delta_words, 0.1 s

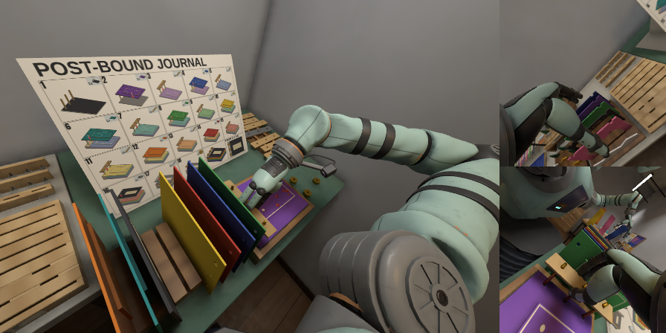R 75 309 197, -16 96 -22, -70 -27 -66, 23, tips 13 23 104, 17 58 105, 3 58 105. L -386 178 -73, 0 100 0, 68 0 -73, 81, tips 13 10 103, 18 -89 104, 3 -90 105. Base. Head -44 32. Camera 411, 16 69 71, 98 -22 0

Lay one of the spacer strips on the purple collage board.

R down 5 tipnear 1 tipleft 1 close 14t501517494i500490498m500493498 B500500500
